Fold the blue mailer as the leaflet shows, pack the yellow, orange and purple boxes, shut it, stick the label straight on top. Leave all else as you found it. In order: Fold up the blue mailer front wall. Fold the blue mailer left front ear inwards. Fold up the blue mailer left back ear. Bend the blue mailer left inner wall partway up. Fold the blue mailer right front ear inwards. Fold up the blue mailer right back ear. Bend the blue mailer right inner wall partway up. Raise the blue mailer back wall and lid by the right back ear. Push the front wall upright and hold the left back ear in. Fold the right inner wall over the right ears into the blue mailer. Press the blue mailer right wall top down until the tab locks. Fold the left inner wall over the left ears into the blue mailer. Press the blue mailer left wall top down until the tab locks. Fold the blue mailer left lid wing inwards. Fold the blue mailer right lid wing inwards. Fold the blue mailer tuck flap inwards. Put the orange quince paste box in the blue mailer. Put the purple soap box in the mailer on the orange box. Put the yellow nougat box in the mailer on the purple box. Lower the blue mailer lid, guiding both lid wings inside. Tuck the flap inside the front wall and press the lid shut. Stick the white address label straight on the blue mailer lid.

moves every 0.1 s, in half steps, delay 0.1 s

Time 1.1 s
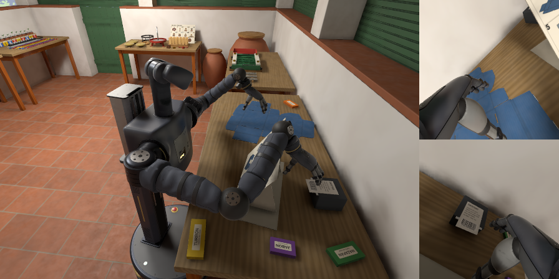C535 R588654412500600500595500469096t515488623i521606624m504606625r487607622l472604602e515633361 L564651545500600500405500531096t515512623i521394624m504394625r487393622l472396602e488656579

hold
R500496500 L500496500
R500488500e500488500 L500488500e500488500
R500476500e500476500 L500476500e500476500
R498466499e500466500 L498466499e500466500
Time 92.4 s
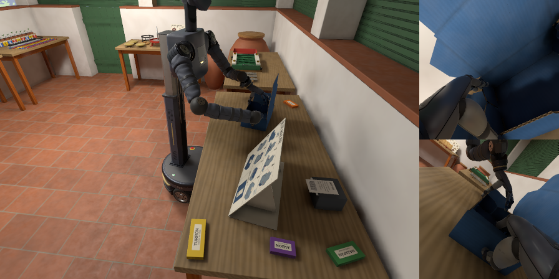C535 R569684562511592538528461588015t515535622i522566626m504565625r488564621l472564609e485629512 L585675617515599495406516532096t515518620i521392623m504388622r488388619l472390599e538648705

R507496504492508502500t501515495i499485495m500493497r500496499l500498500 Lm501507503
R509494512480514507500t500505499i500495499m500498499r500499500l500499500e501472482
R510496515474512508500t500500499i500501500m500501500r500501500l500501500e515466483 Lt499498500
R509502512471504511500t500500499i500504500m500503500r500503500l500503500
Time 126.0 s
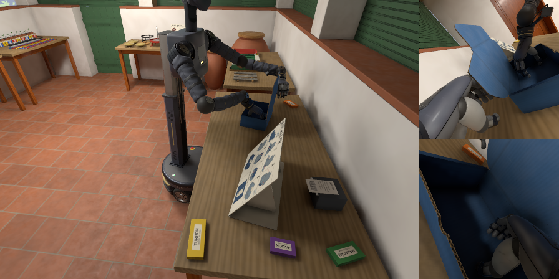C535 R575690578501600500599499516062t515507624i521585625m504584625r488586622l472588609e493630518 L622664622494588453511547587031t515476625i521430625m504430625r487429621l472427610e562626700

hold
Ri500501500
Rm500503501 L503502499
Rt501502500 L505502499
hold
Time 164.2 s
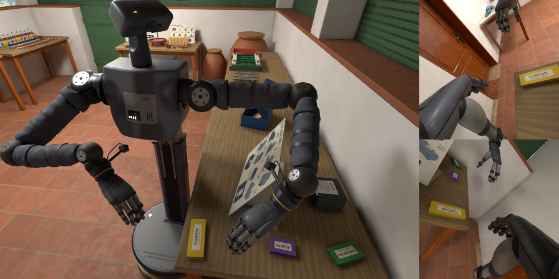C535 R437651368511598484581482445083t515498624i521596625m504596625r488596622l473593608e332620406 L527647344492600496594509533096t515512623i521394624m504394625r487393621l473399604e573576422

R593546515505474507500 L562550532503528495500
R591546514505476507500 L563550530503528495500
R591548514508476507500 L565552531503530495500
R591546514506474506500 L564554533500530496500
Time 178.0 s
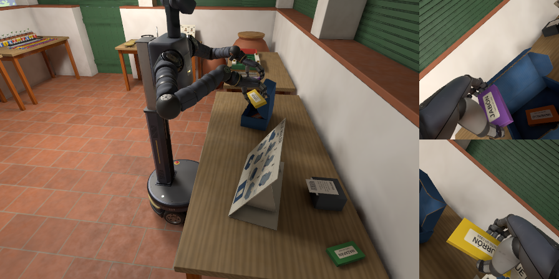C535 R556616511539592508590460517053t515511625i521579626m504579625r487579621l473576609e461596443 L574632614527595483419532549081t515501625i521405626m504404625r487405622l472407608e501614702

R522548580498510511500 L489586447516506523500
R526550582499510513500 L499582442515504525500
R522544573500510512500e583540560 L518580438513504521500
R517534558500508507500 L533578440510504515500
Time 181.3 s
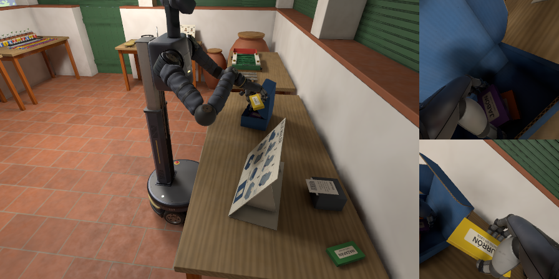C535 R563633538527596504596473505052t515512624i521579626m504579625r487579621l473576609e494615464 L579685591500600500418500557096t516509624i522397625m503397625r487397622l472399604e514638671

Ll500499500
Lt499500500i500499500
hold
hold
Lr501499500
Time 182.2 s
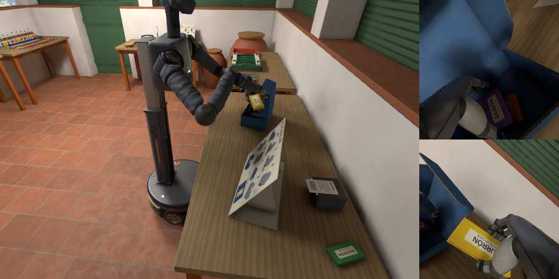C535 R563633539527596504596473505052t515512624i521579626m504579625r487579621l473576609e494615464 L579677591501600500418500557096t515510623i521396625m504396625r488395622l472399604e515636672

R484498519500502500500 L454406527498500499500t500486501i500512500m500512500r500511500l500511504
R484500523 L455404529496502500500t500489500i500510500m500512500r500511500l500510502
R485502526499504502500 L461404531t500495500i500510500m500511500r500511500l500506501
R485504530499504502500 L468402530497502501500t500495500i500504500m500505500r500509500l500503500
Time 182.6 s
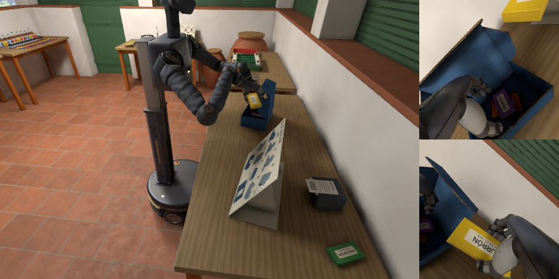C535 R560633543527596504596473504052t515512624i521579626m504579625r487579621l473576609e496617466 L570656597501600498418502557064t515492625i521412626m504413625r488411622l473414609e515629681

R486508536499504502500 L479398532497502498500i500503500m500504500r500504500
R486510543499504502500 L491396534497504498500t500499500i500500499m500501500r500502500
R486516552501506503500 L508400535497506501500t501495500i500503500m500502500
R490522561500506504500e535518560 L528406535495508501500t500500499i500501500
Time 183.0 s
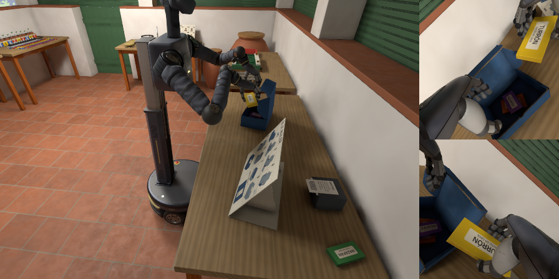C535 R557635551526597502597474501052t515512624i521579626m504579625r487579621l473576609e501620474 L567634604503600496420505559057t515489625i521417625m504418626r488417622l473416609e516619688

R496530570499506506500e537518571 L554420534495512501500t500495499i500503500m500503499
R504536576500508507500e534522580 L577438531496514500500t500501500i500501500m500501500
R514544580501508510500e529522584 L594464525495516501500
R522548578501508510500e525518584 L603490518495520501500m500499500
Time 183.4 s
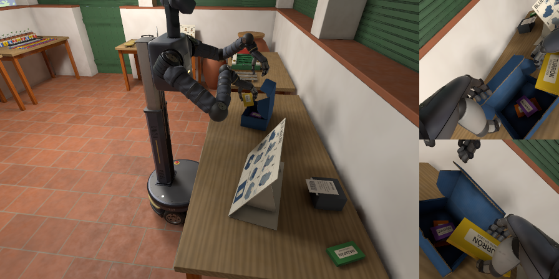C535 R557643567520598501598480495052t515512624i521579626m504579625r487579621l473576609e509625489 L580618611501600492425507566052t515486624i521419625m504419625r488418622l473416609e520611688

R532552572500510512500e520516581 L603516514495522501500t500501500
R541554568500510512500e516512579 L599538509496524502500
R551556563502508513500e512506574 L586560504496528502500
R564560554501508514500e511500572 L568580498496532502500
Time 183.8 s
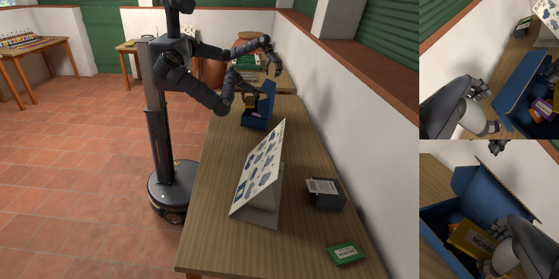C535 R565655584511599500599489488052t516512624i521579626m504579625r487579621l473576609e514629508 L603623613497599488439507579054t515488624i521419625m504419625r488418622l473416609e529610678

R567556539501508514500e516486563 L544584496498530503500
R563546527502508513500e524466546 L516578496498526503500
R546528513500506507500e522466527 L502554497499518502500
R520510502e511482509 L498524499
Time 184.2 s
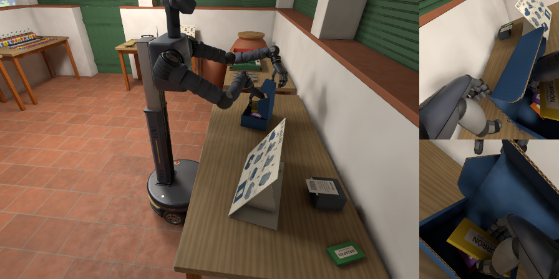C535 R578667592500600499598500482052t516512624i521579626m504579625r487579621l473576609e518625522 L610640612490599487457508590054t515488624i521419625m504419625r488418622l473416609e535612667

R503498499t499514499
L497498498
L498500499500500500500
hold
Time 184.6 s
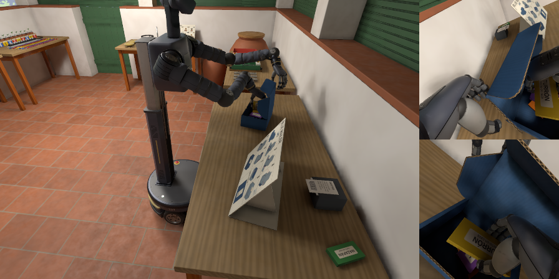C535 R579668592500600499598500481052t515512624i521579626m504579625r487579621l473576609e519623524 L610641612490599487458508590054t515488624i521419625m504419625r488418622l473416609e535613666

hold
R502498501
hold
hold
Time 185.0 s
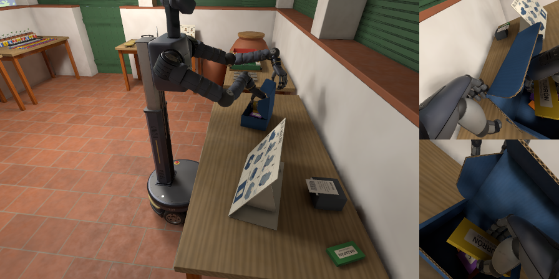C535 R580668592500600499598500481052t515512624i521579626m504579625r487579621l473576609e519623524 L610641612490599487458508590054t515488624i521419625m504419625r488418622l473416609e535613666

hold
R498518499e500498496
R498540499e502496497
R498548499502500501500e502494497
R498544499e503494499
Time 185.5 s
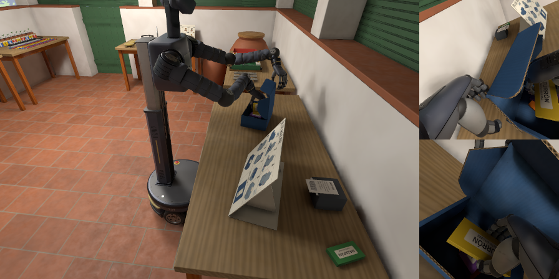C535 R580672592500600499598500481052t515512624i521579626m504579625r487579621l473576609e519622523 L610641612490599487458508590054t515488624i521419625m504419625r488418622l473416609e535613666

R498532499e502498501
R498520499t500510499i500495499m500497499r501499500
R500510500t500503500i500498500m500499500r500499500
Rt500499500i500501500m500501500r500501500l500501500
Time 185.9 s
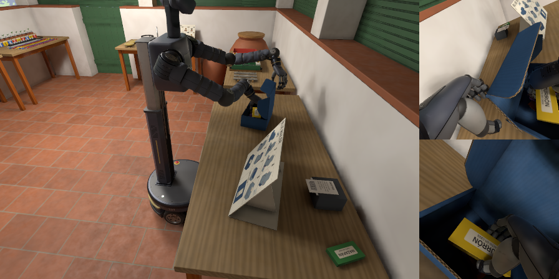C535 R580680592500600500598500481053t515511624i521579626m504579625r487579621l473576609e519622523 L610642612490599487458508590054t515488624i521419625m504419625r488418622l473416609e535613666

Rt500498500i500502500m500502500r500502500l500503500
Rt500497500i500503500m500504500r500504500l500504500
Rt500496500i500504500m500504500r500505500l500505500
Rt500496500i500506500m500506500r500506500l500510500
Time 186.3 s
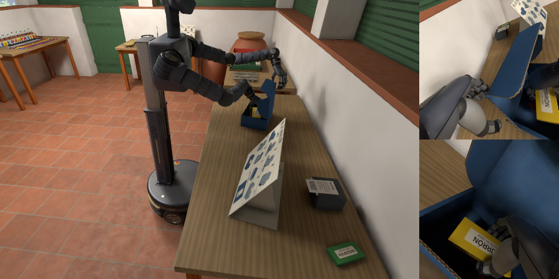C535 R580680592500600500598500481058t515508624i521581626m504582625r487582621l473579610e519622524 L610641612490599487458508590054t515488624i521419625m504419625r488418622l473416609e535613666

Rt500498500i500506500
Rr500503500l500505499
Rt500501500i500501500
R500494500
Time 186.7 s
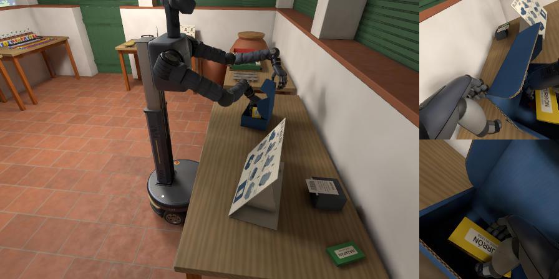C535 R580680592500600500598500481067t515505624i521588626m504587625r487587621l473588609e519622524 L610641612490599487458508590054t515488624i521419625m504419625r488418622l473416609e535613666

R500466500
R495434501t500504500i500497500m500496500r500496500l499499500
R468420507500502496500t500505500i500496500m500495500r500495500l499498500
R443420515500502493500t500505500i500496500m500495500r500495500l499499499e517464487
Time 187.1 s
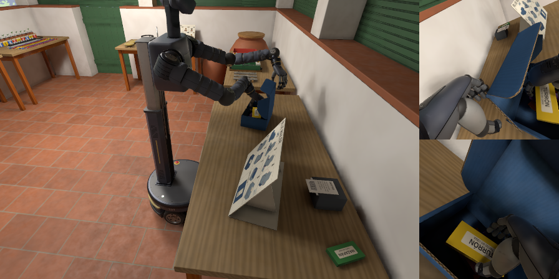C535 R579673592500600500598500481065t515507624i521587626m504587625r487587621l473587610e520620522 L610641612490599487458508590054t515488624i521419625m504419625r488418622l473416609e535613666

R437416512498500492500i500496500l499502499e523448488
R442410503498500492500t500504500i499498500m500499500l499501498e519454488
R455406494500500493500t500501500i500498500m500499500l499505498e514460487
R467402485499498495500t500504500i500498500m500498500l500501498e514458485
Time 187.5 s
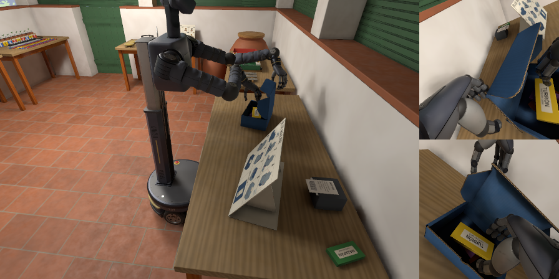C535 R567654594507600500598493481055t515512624i521582626m504582625r487582621l473583611e524611519 L610641612490599487458508590054t515488624i521419625m504419625r488418622l473416609e535613666

R480400474499496495500t500499500i500499500m500499500e512456475
R495400465500494496500e512440463
R510406455500490496500m500501500e510418443
R523414444500488496500e502410429
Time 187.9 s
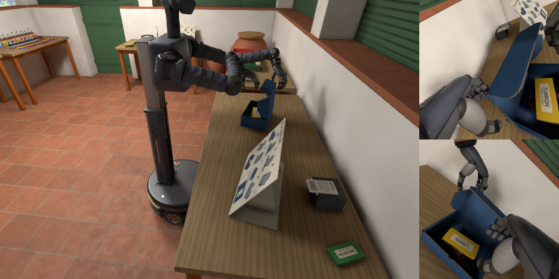C535 R563632589511599500598489483053t515513624i521581626m504581625r487582621l473584609e527601513 L610641612490599487458508590054t515488624i521419625m504419625r488418622l473416609e535613666

R537426436503486499500e490432422
R548440431504482500500e479464418
R557466422504476500500e471502416
R562496418506472501500
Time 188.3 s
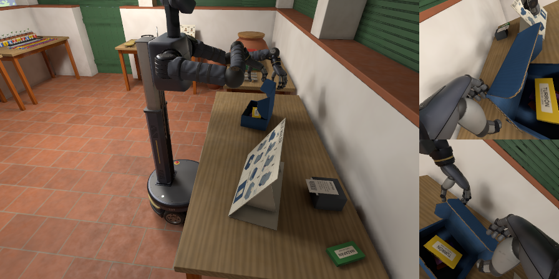C535 R570615575513599503599487495054t515512624i521581626m504581625r487582621l473584609e525586496 L610641612490599487458508590054t515488624i521419625m504419625r488418622l473416609e535612666

R560532426507470504500
R551560440507470504500
R535588456509470505500
R522596471509474505500
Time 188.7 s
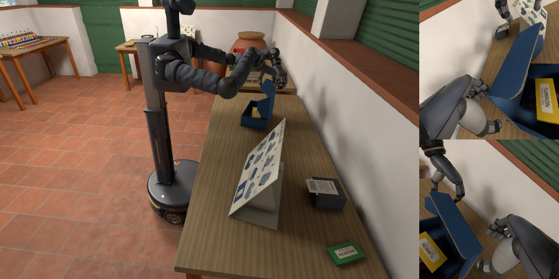C535 R583621559509599510598490516054t515512624i521581626m504582625r487582621l473584609e517593480 L610641612490599487458508590054t515488624i521419625m504419625r488418622l473416609e535613666

R511588481505480503500e477540484
R504572489503484502500e483526490
R500540496e490516494
R498512499502498501500
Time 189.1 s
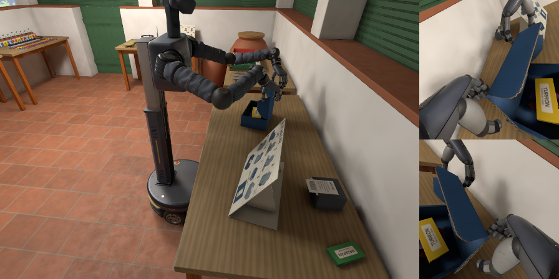C535 R586640555503599516594491532054t515512624i521581626m504582625r487582621l473584609e511602476 L610641612490599487458508590054t515488624i521419625m504419625r488418622l473416609e535612666

hold
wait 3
R499500502
hold
hold
